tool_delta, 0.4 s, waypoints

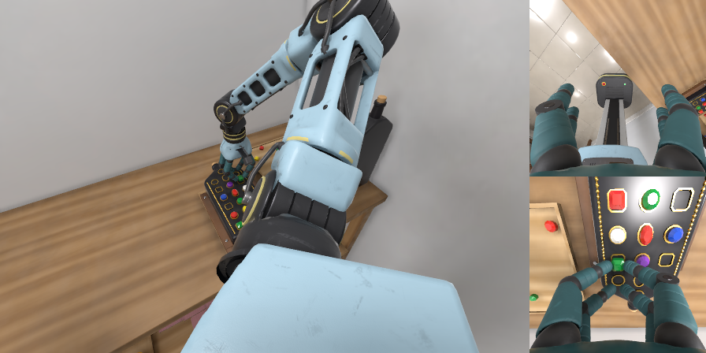R -83 481 508, -3 100 4, -87 0 -49, 13, tips 19 -14 131, 19 15 130, -19 10 129, -19 -10 129. L -376 216 38, 0 100 0, 22 0 98, 112, tips 19 66 131, 19 -66 131, -19 -66 131, -19 66 131. Base. Head -77 44. Camera 564, 0 70 71, 100 0 0

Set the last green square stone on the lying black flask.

R500500505500500499487t500502499i500496499m500500500r500500500 L500500500500500500500 B500500500 E501500
